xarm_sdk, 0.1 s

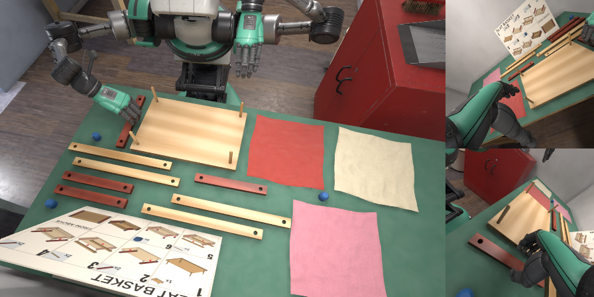R 549 -179 846, -1 -1 -100, 7 100 -1, 43, tips 15 18 124, 21 76 125, 4 76 125, -12 77 122, -28 79 109. L 412 199 998, 0 0 -100, -100 0 0, 96, tips 15 12 123, 21 -106 124, 4 -106 125, -13 -107 122, -28 -104 102. Base. Camera 1012 198 1511, -48 -4 -88, -10 99 1
right.set_servo_cartesian([549.2, -178.9, 846.0, -179.3, -0.7, 176.2])
right.set_gripper_position(380)
right.move_thumb(14.7, 18.0, 123.9)
right.move_index(20.8, 76.2, 125.3)
right.move_middle(4.3, 75.7, 124.8)
right.move_ring(-12.2, 76.9, 121.6)
right.move_little(-27.5, 79.1, 109.0)
left.set_servo_cartesian([411.9, 199.2, 998.2, 179.9, 0.0, -90.0])
left.set_gripper_position(850)
left.move_thumb(15.1, 12.0, 123.1)
left.move_index(21.1, -105.7, 124.2)
left.move_middle(4.0, -106.2, 125.3)
left.move_ring(-12.5, -106.9, 121.6)
left.move_little(-28.1, -104.4, 102.2)
base.move(0.0, 0.0, 0.0)

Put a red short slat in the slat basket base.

right.set_servo_cartesian([548.6, -179.3, 844.5, -179.3, -0.7, 176.2])
right.set_gripper_position(383)
right.move_thumb(14.8, 17.6, 124.0)
right.move_index(20.8, 76.4, 125.3)
right.move_middle(4.3, 75.9, 124.9)
right.move_ring(-12.2, 76.7, 121.6)
right.move_little(-27.5, 79.0, 109.0)
left.set_servo_cartesian([411.9, 199.3, 998.1, 180.0, 0.0, -90.0])
